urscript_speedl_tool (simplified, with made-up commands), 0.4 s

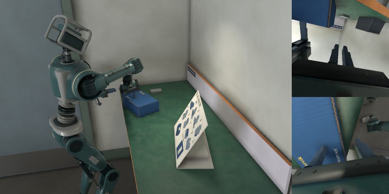R -173 849 1825, 1 100 0, -85 1 -53, 85. L -295 816 1927, 85 6 52, -52 -1 85, 12. Base. Camera 944, -2 42 91, 100 6 0

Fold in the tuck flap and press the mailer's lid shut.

right: speedl(in_tool([0.000, 0.000, -0.072, 0.00, 0.00, 0.00]), a=5)
right: rq_move(59)
left: speedl(in_tool([0.000, 0.000, 0.000, 0.00, 0.00, 0.00]), a=5)
left: rq_move(227)
set_base([0.000, 0.000, 0.000])
